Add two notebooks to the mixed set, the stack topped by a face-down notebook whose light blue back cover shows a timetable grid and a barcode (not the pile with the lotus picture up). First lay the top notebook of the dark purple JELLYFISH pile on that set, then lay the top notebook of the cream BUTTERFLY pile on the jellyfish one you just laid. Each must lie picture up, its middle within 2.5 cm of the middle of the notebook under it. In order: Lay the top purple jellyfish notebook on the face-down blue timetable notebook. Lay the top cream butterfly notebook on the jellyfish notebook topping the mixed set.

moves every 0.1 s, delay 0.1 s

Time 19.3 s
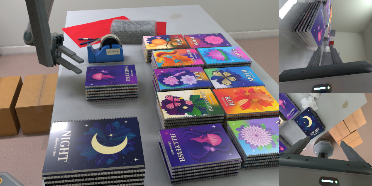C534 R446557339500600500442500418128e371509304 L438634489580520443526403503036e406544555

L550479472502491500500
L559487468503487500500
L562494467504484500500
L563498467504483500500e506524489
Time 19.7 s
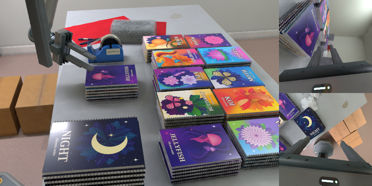C534 R446557339500600500442500418128e371509304 L456629481586521454525403503036e410542553

L563500468505482500500
L563500467505481501500
L563501467505480501500
L562501467505480501500
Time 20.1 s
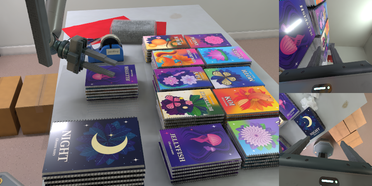C534 R446557339500600500442500418128e371508304 L479630470594523477525403503036e411554548

L562501468505480501500
L561500468505481501500
L561500468505482501500
L561501467504483501500e519550442
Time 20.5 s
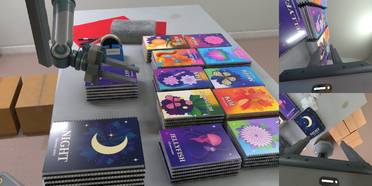C534 R446557339500600500442500418128e371508304 L497630461597524495524403503036e414572536

L561502467504484501500
L560504467503486501500
L554509471
L546515477
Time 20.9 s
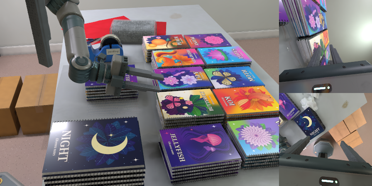C534 R446557339500600500442500418128e371508304 L517632451596525512525403504036e420585517

L532518486501498500500
L520518494
L509513498
L503507500
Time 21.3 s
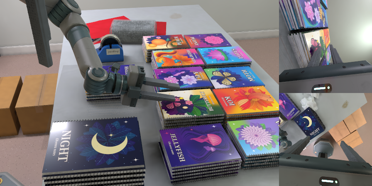C534 R446557339500600500442500418128e371508304 L526638448596525514525403504036e422589508

hold
hold
hold
L498502501
L498505501e502500497
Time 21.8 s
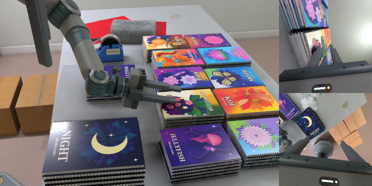C534 R446557339500600500442500418128e371508304 L526639448596525514525403504036e422590508

L496505500
L493503500
L483502498
L473502497
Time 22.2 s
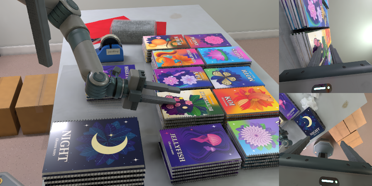C534 R446557339500600500442500418128e371508304 L525640448596525514525403504035e422590508

L467501496
L468500496
L476495497
L481491498
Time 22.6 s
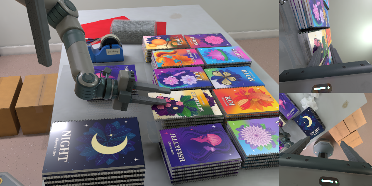C534 R446557339500600500442500418128e371508304 L516640447596525513525403504036e419591510

L471491497
L457493495
L450502494e486509505
L456510495
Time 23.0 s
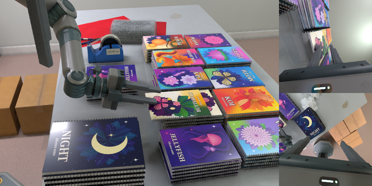C534 R446557339500600500442500418128e371508304 L503639445596526513525403504036e416592513

L476520497
L497525500
L521522502
L536515504
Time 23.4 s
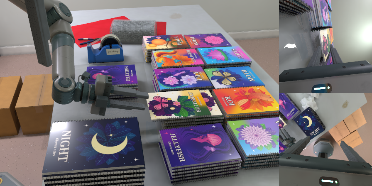C534 R446557339500600500442500418128e371508304 L501645445596525514525403503036e413596511

L533506504
hold
hold
L501498500
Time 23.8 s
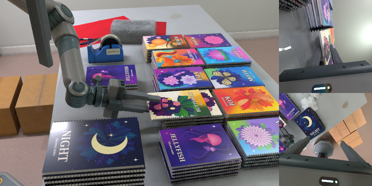C534 R446557339500600500442500418128e371508304 L510647446596525514525403503036e415595509

hold
hold
hold
hold
L499498500500500500464
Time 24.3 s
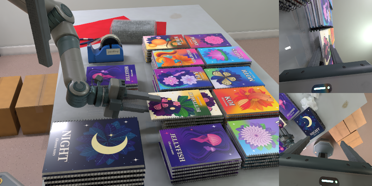C534 R446557339500600500442500418128e371508304 L510647446596525514525403504036e415595509

hold
hold
hold
L498499500
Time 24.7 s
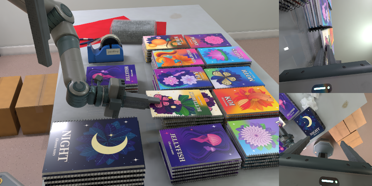C534 R446557339500600500442500418128e371508304 L510646446596524514523403503012e415595508

L498493500
L498482500e508490506
L498471500e510485510
L493461503e511480517
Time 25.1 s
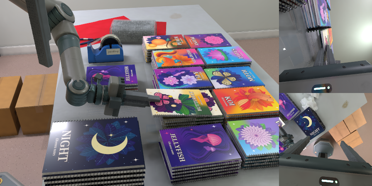C534 R446557339500600500442500418128e371508304 L510642446596523514523403503008e417593510

L484454509e507476525
L471458518e501475533
L459466527500501501500e494476538
L449481534e487479540
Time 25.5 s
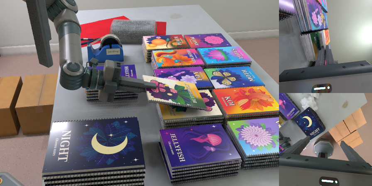C534 R446557339500600500442500418128e371508304 L501629451596526513526403503006e417586519

L443491538e483480540
L442496540e482481537
L441498540500500499500e481481535
L441500540500500499500e481481533
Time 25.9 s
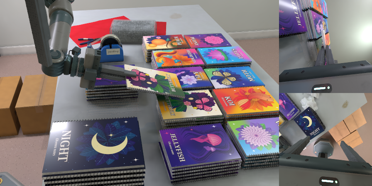C534 R446557339500600500442500418128e371508304 L486628462596526512526404503006e412579532

L441500540e482480531
L440500540
L441499540500501499500
L440499540
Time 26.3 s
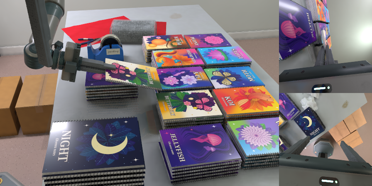C534 R446557339500600500442500418128e371508304 L467628474596526511526404503006e406572542

L441499540
L443500538
L447501535e486488516
L456504530
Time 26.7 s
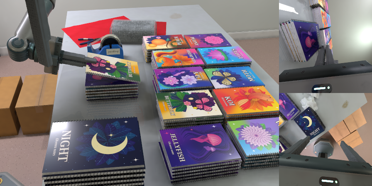C534 R446557339500600500442500418128e371508304 L449629486596526511526403503006e400567549

L465509523
L475513516
L484514510
L491511506
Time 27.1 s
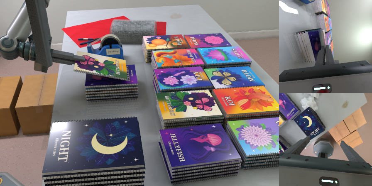C534 R446557339500600500442500418128e371509304 L440632492596526511526403503006e396567551

hold
hold
L498500500
hold
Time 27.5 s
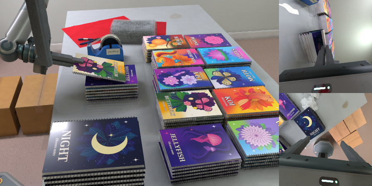C534 R446557339500600500442500418128e371509304 L439634493596526511526403503006e395568551

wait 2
L499504499500500500530
L499509499
L499517499
L498522500
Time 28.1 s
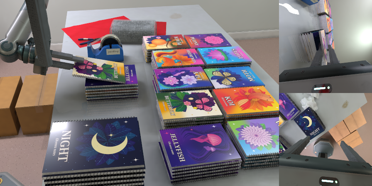C534 R446557339500600500442500418128e371509304 L439636492596526511526404503036e394569550

L497524500
L494521500
L483514497
L472506494
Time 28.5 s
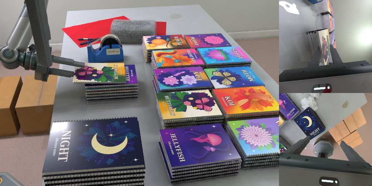C534 R446557339500600500442500418128e371509304 L438644492596526511526403503036e391574549

L467499492e474514501
L470494492e470510504
L481488494500500499500e474504507
L493485497e486498507
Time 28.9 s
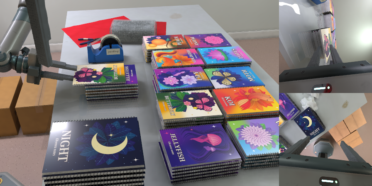C534 R446557339500600500442500418128e371508304 L429644490596526511526404503036e383578549

L507486499
L518490501
L527495502
L530497503
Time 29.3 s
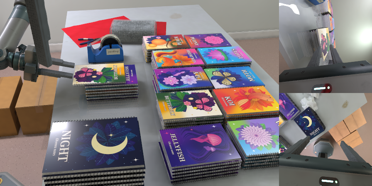C534 R446557339500600500442500418128e371509304 L432640490596526511526403503036e384575551

L528498503
L524498502
L515499501
hold
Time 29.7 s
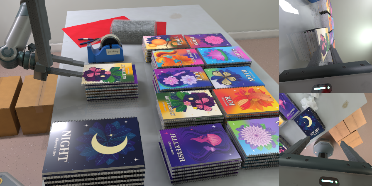C534 R446557339500600500442500418128e371509304 L441640491596526511525403503036e388573551

L497495500
L489492499
L488492499
L491494499
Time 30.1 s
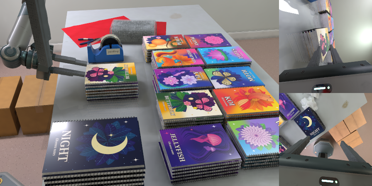C534 R446557339500600500442500418128e371509304 L440639491596526511526403503036e388572551

hold
hold
hold
L492491499
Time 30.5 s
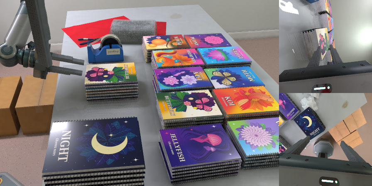C534 R446557339500600500442500418128e371509304 L439638490596526511525403503036e387572551

L485480499
L478465498
L476454497e487485513
L479453498e481485515
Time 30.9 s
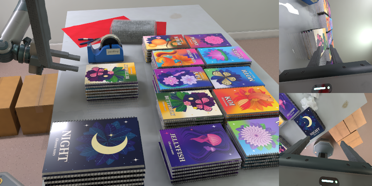C534 R446557339500600500442500418128e371509304 L433628490596526511526404503036e386569553

L485459499e479487514
L491473499e485492509
L495485500
hold
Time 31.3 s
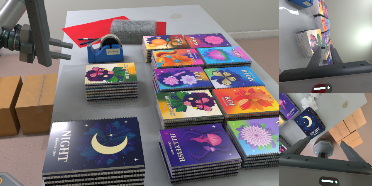C534 R446557339500600500442500418128e371508304 L430619490596526511526403503036e381566557

hold
hold
hold
hold
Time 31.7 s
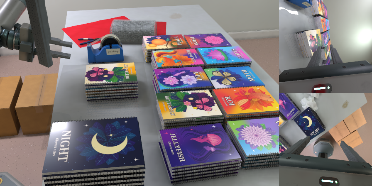C534 R446557339500600500442500418128e371508304 L430619490596526511525403503036e380566557

hold
hold
hold
hold
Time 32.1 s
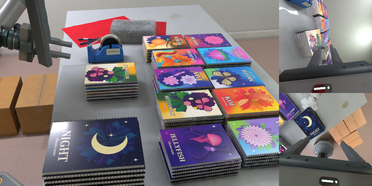C534 R446557339500600500442500418128e371508304 L430619490596526511525403503036e380566557

hold
hold
hold
hold
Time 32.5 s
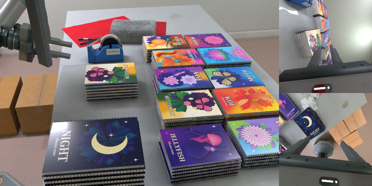C534 R446557339500600500442500418128e371508304 L430619490596526511525403503036e380566557

done
